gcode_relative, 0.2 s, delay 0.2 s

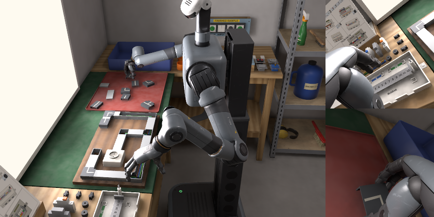R 456 -636 838, 0 -1 -100, 57 -82 1, 54, tips 17 11 124, 27 81 125, 6 82 124, -13 41 58. L 298 504 1025, 0 0 -100, -100 0 0, 96, tips 17 13 122, 29 -106 123, 6 -107 125, -18 -107 121. Base. Camera 216 1361 1839, 1 -84 -54, -100 1 -4

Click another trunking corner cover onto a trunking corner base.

T1 G91 G1 X10.4 Y46.9 Z14.5 A0.0 B-0.2 C0.5 S39.1
